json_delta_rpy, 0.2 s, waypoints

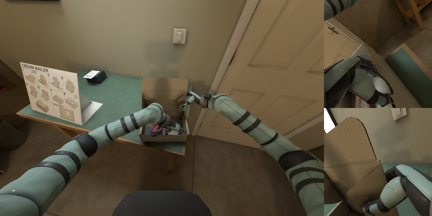R 554 -88 159, -7 90 -43, 100 8 0, 33, tips 12 2 104, 18 48 106, 4 47 106. L 436 -64 14, 0 -1 -100, 0 100 -1, 53, tips 12 -6 104, 18 -71 105, 4 -70 105. Base. Head 0 40. Camera 147 -1 556, 67 0 -74, 0 -100 0

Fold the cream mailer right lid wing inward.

{"right": {"position": {"x": 0.7, "y": 0.3, "z": -0.8}, "rotation": {"roll": 0.0, "pitch": 0.1, "yaw": 0.0}, "grip": 0.02, "thumb": {"thumb_x": 1.5, "thumb_y": 27.8, "thumb_z": -3.0}, "index": {"index_x": -1.1, "index_y": -14.8, "index_z": -6.6}, "middle": {"middle_x": 0.0, "middle_y": -5.9, "middle_z": -4.1}}, "left": {"position": {"x": -0.2, "y": 1.0, "z": -8.1}, "rotation": {"roll": -0.1, "pitch": 0.1, "yaw": -0.1}, "grip": 0.63, "thumb": {"thumb_x": -0.1, "thumb_y": -1.7, "thumb_z": 0.4}, "index": {"index_x": 0.2, "index_y": 0.6, "index_z": 0.2}, "middle": {"middle_x": -0.2, "middle_y": -0.7, "middle_z": 0.3}}, "base": {"forward": 0.0, "left": -0.2, "turn_left": 0.0}}
